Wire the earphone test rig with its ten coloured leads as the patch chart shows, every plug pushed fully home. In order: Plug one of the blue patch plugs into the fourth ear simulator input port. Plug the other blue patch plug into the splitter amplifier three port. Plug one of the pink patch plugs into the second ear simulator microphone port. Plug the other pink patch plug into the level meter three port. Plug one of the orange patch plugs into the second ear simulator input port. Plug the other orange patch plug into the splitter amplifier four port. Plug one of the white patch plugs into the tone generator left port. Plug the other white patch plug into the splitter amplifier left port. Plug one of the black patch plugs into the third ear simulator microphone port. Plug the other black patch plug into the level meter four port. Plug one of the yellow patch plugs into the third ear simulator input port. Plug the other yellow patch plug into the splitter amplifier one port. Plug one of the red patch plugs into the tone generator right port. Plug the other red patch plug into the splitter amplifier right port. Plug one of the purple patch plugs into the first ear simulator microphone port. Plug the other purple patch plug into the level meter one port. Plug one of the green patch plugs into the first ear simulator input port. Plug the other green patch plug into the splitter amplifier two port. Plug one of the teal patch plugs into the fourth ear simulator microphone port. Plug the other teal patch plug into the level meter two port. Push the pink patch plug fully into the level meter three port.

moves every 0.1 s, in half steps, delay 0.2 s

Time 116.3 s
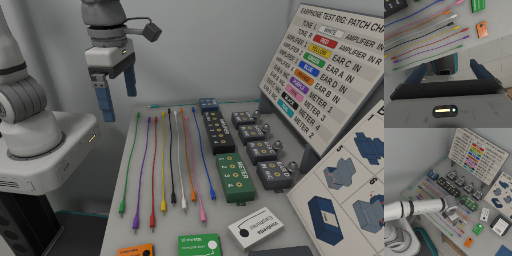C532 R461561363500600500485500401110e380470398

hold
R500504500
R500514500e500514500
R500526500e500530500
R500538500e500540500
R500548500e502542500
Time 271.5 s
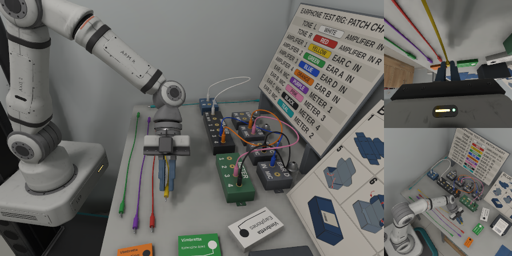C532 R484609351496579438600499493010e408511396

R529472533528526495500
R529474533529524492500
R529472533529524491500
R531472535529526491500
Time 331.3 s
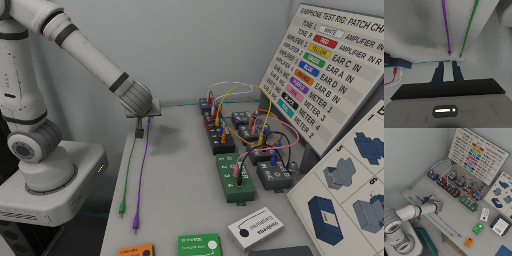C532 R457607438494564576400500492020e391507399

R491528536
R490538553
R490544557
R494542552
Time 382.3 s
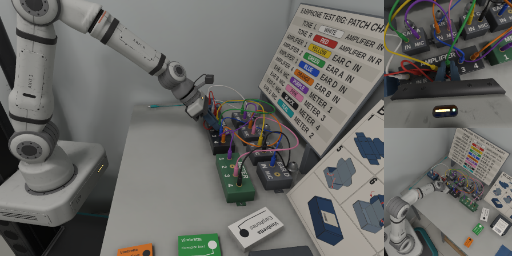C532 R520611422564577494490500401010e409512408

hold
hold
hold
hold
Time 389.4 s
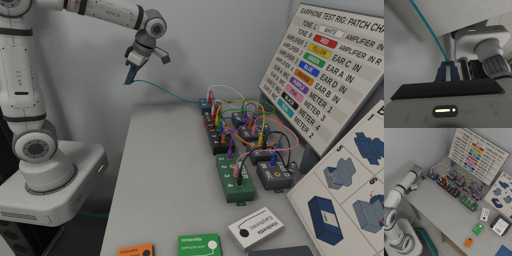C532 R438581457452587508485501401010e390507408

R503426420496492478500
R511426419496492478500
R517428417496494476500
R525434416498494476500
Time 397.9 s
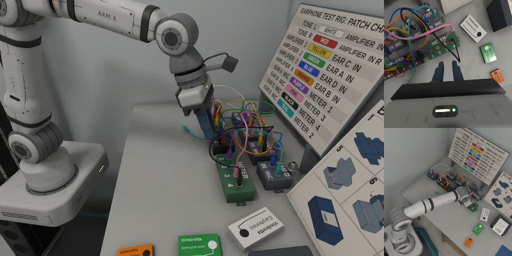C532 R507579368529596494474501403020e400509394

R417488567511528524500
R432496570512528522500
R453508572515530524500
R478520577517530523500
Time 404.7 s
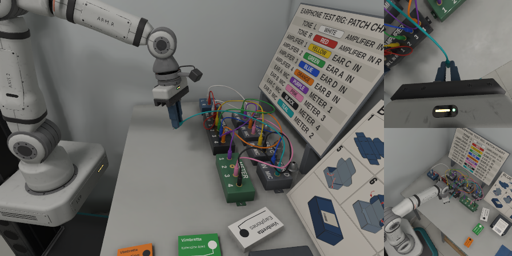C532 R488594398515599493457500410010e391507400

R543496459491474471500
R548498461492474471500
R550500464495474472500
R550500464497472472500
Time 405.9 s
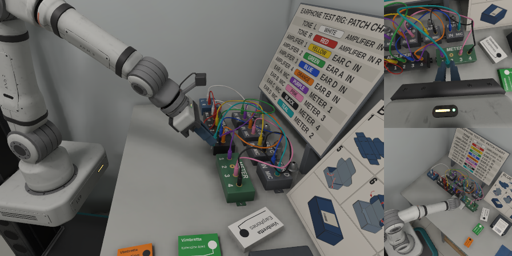C532 R513593377565576505506501400010e394508395

R523508492503488485500
R530520498502488487500
R535534504502490489500
R536538506501494494500
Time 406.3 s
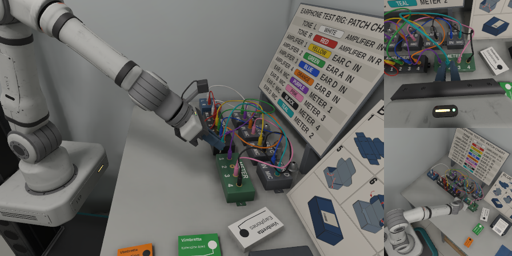C532 R519595374572568513517500401010e401509391

R528532507
R515518505
hold
hold
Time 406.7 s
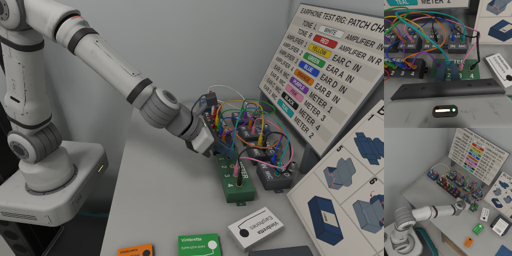C532 R525602375574565516521500402010e408512389

hold
hold
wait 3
R500508498
R499516496
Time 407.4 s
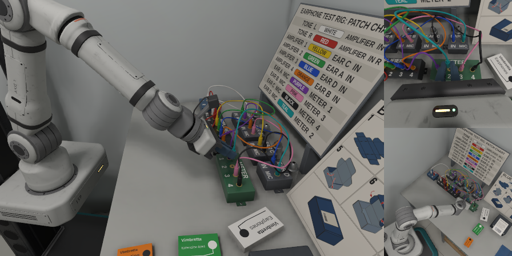C532 R526603375574565516521500402010e408512389

R501516496
R500514500
R500514500
R500514500
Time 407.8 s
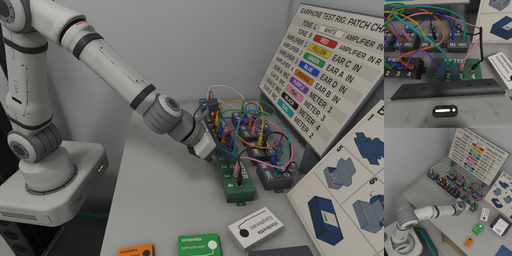C532 R526606375574565516521500402010e410513388

R500510500500500500500
hold
hold
R498512500
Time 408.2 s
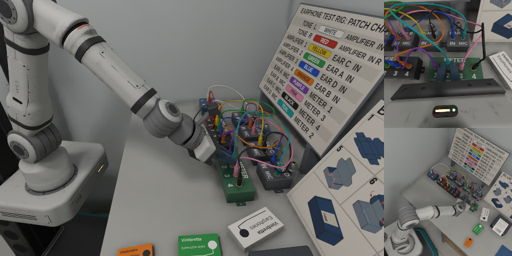C532 R526608375575565515521500402010e411513388

R498518500
R498522500
R498524500
R500530500
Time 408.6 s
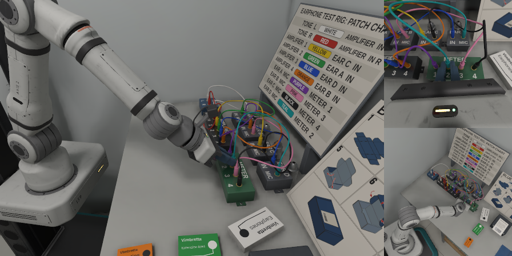C532 R526609375575564516521499402010e412513388

R500532502
R500526502
hold
hold
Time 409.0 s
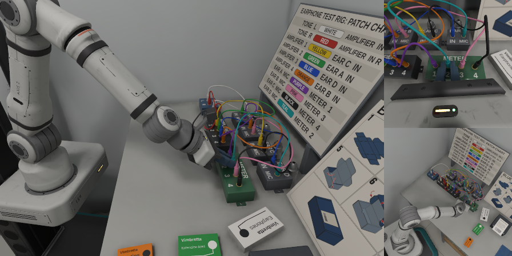C532 R526610375576563516521500402010e413514387

hold
R500514502
R500504500
R500502500
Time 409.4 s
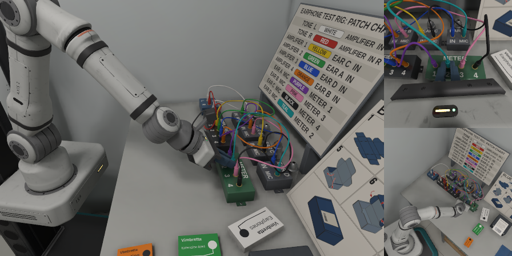C532 R526611375576563516521500402010e413514387

R498502500500500502510
hold
hold
hold
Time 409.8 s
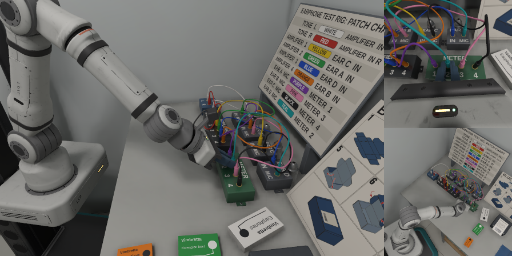C532 R526611375575564516521500402011e413514387

hold
hold
R486488499500500500540
R471474497500500500540
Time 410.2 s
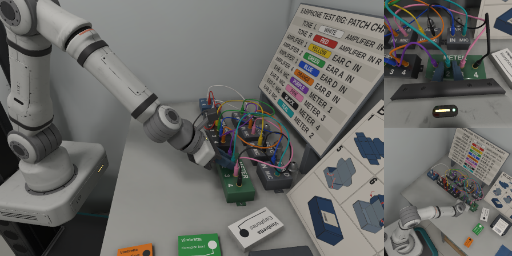C532 R526611375575565516521500402020e413514387

R456462502500502502540
R450458514498502502540
R442454529498504502533
R437454542499506504500
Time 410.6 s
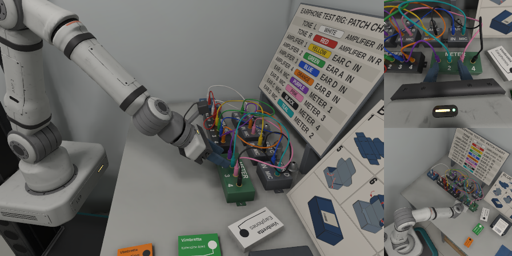C532 R517604375574565515520500402056e402510391

R434452547499508506500
R436452547499508506500
R439456544501508504500
R446462539501506504500
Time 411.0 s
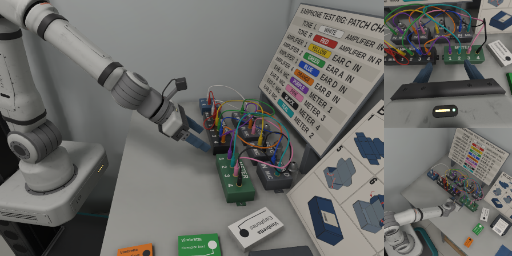C532 R503593385573568510514500401080e382506398

R459470530501504504500
R473480521
R486490511500502502500
hold
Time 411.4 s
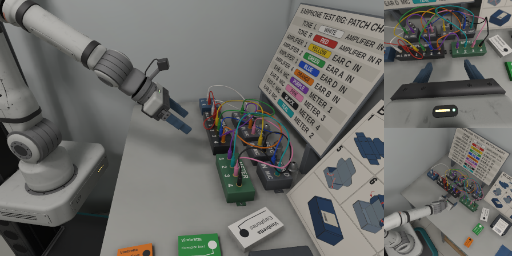C532 R495587391572569508511500401080e370506401

hold
hold
hold
hold
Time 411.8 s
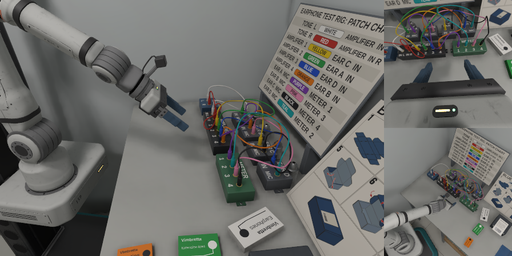C532 R494586392572569508510500401080e367506401

hold
R509502484500500500460
R520506466500500500460
R532510445500500500460
R538510432500500502460
R543510425499500504460
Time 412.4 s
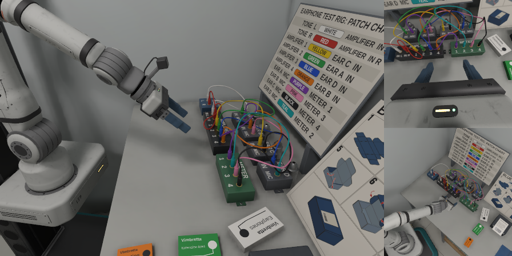C532 R496586388572569508510500401070e371506401

R544512422499500506468
R546520430500500508500
R548528442498500509500
R549536466498500509500
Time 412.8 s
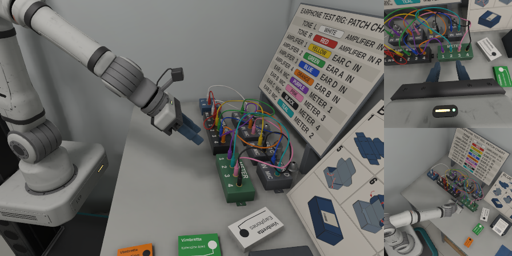C532 R505589373570571508511500401034e384506397

R544540488500502508500
R534536498499502506500
R525528501
R513514502
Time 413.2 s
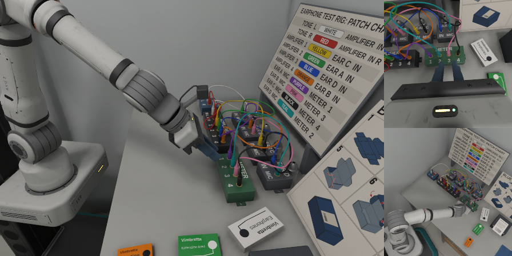C532 R516597365564576507510501401020e401510390

R504504501500500500500
hold
hold
hold
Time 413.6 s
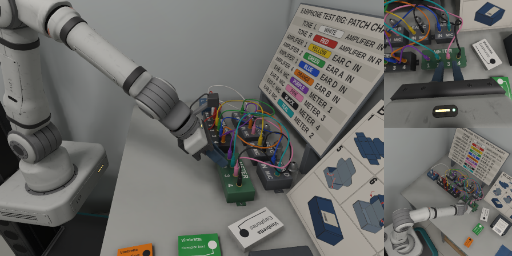C532 R518600365563577507510500401020e404510389

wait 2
R511512502
R523524502
R529532503
R527532503
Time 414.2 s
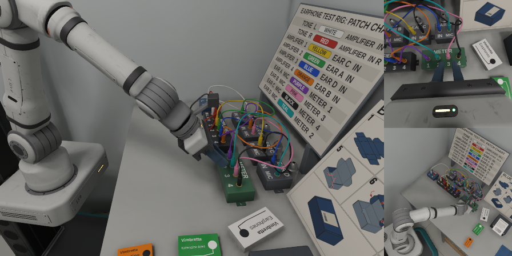C532 R520602365563577507511500401020e407511389

R525528503
R523524502
R513514502
hold
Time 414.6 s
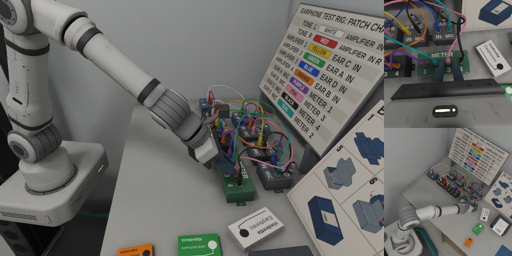C532 R526609366563577507510500401020e414514387

hold
hold
R500500498500500500480
hold
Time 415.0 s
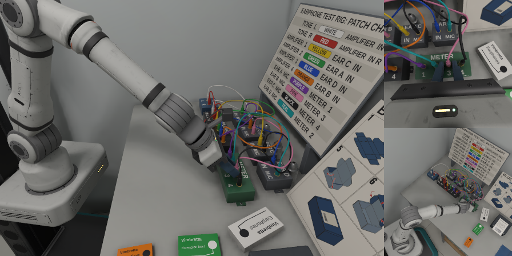C532 R527610366563577507511500401020e414514387

hold
hold
hold
hold
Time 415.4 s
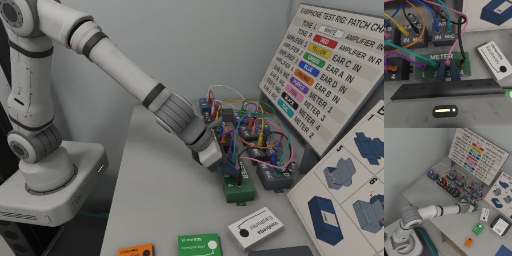C532 R527610366563577507511500401010e414514387

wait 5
R500504500
R500510500
R500514500
R500518500
R500522500
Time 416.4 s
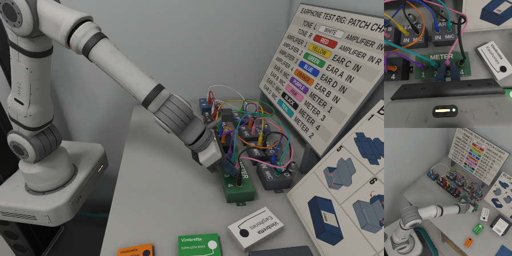C532 R526610366564576507510500401010e414514387

R502526502
hold
hold
hold
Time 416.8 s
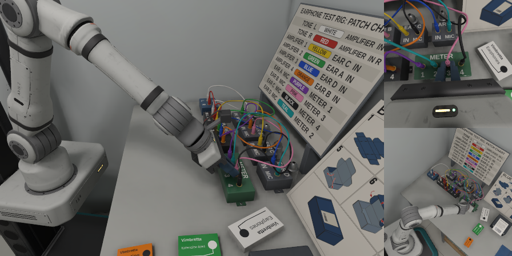C532 R527610366565576507510500401011e415515386

R500514500
R500504500
R500502500
R500502500498500502510
hold
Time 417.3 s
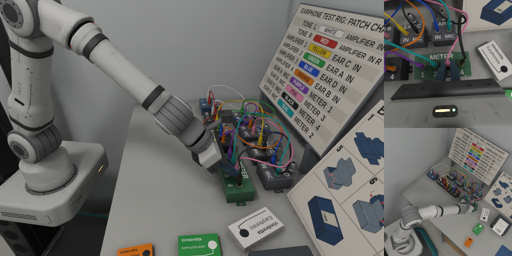C532 R527610366564577507510500401010e414515387

hold
hold
hold
hold
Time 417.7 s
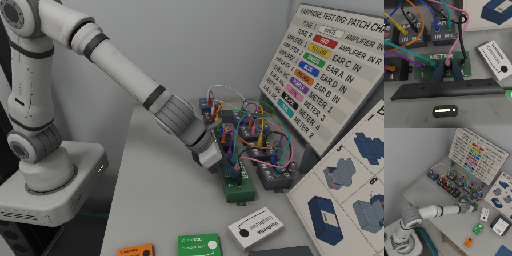C532 R527611366563577506510500401020e415515387

R487484498500500500540
R471468499500500500540
R457456510502500498540
R451456523501500496540
R444454537501500494533
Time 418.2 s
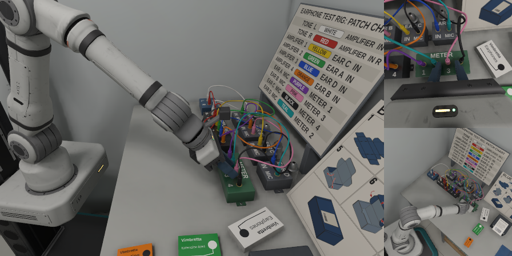C532 R524607366563577506510500401038e411513387

R436454551501500494500
R433456555501500494500
R435456555501500494500
R439458552501498494500
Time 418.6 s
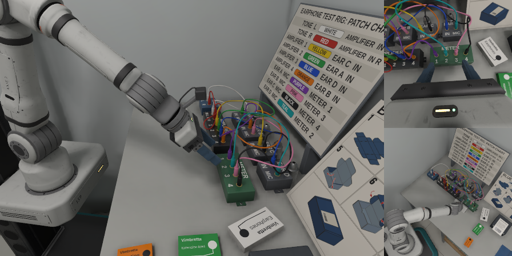C532 R510596375567574507510500401079e390507396

R444462549501498494500
R458472536501500496500
R472480524502500498500
R486490513
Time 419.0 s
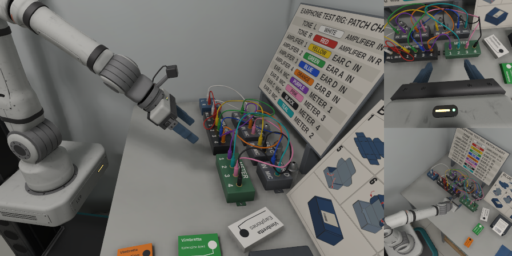C532 R497588385571570507511500401080e372506401

R497496505500500500500
hold
hold
hold
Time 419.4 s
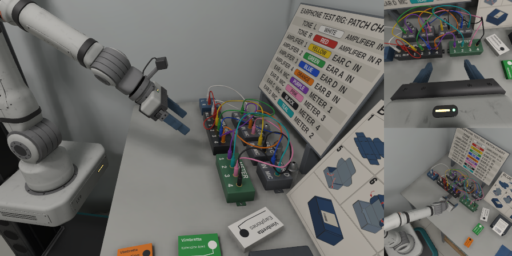C532 R494586388571570508510500401080e369506401

hold
hold
hold
hold
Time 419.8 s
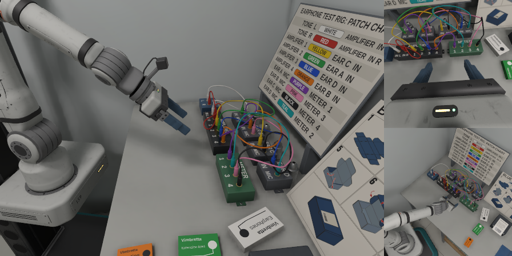C532 R495586388571570508510500401080e370506401

hold
hold
hold
hold
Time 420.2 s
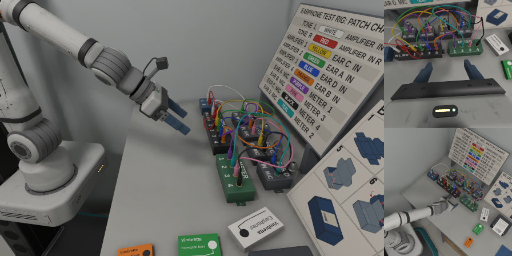C532 R495586388571570508510500401080e370506401

done
